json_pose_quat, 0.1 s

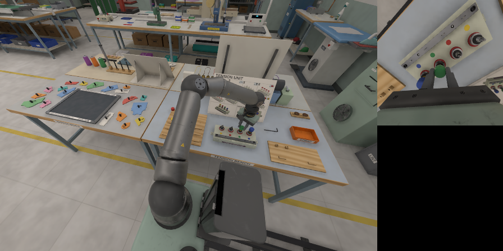R -251 -519 93, 0 -1 -100, 84 -54 0, 27. Base. Camera -48 75 735, 16 -62 -77, -97 -25 0
{"arm": {"position": [-0.251, -0.519, 0.093], "rotation": [0.002, 0.877, 0.480, -0.002], "gripper": 0.027}, "base": [0.000, 0.000, 0.000]}

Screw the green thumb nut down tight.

{"arm": {"position": [-0.250, -0.519, 0.093], "gripper": 0.042}}
